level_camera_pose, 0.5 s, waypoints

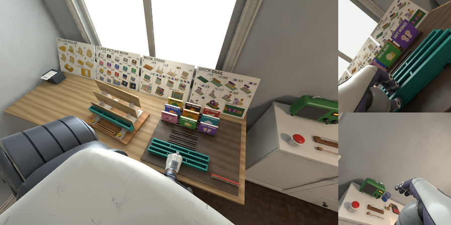R 594 374 47, 32 85 42, 50 -53 68, 96, tips 15 -12 123, 21 106 124, 4 106 125, -13 107 122, -28 104 102. L 38 800 269, -4 90 44, -39 39 -83, 6, tips 14 -38 123, 24 -59 126, 6 -59 125, -10 -41 58, -21 -40 52. Base. Head 37 52. Camera 842, 0 79 61, 100 0 0
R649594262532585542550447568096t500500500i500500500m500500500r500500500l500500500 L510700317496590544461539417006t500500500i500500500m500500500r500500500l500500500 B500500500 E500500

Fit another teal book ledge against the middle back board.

R648593262532585542550447568096 L509694316496590544461539417000t502482493i498511496m499511495r499499499l500500499
